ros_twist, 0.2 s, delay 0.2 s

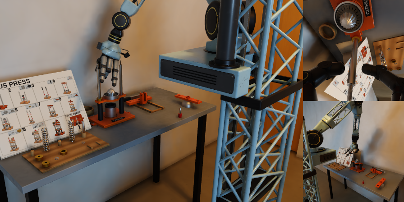R 654 131 244, 20 34 -92, -93 37 -7, 33, tips 0 -29 158, 30 125 157, 0 27 160, -30 124 157. Base. Camera -520 963 629, 66 -67 -34, -71 -71 1

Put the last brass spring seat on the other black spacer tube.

twist: {linear: {x: -0.002, y: -0.001, z: 0.117}, angular: {x: -0.28, y: 0.16, z: 0.02}}
gripper: {position: 0.037}
thumb: {thumb_x: 0.000, thumb_y: -0.010, thumb_z: -0.003}
index: {index_x: 0.000, index_y: 0.000, index_z: 0.000}
middle: {middle_x: 0.000, middle_y: 0.014, middle_z: 0.000}
ring: {ring_x: 0.000, ring_y: 0.000, ring_z: 0.000}
cmd_vel: {linear: {x: 0.000, y: 0.000}, angular: {z: 0.00}}
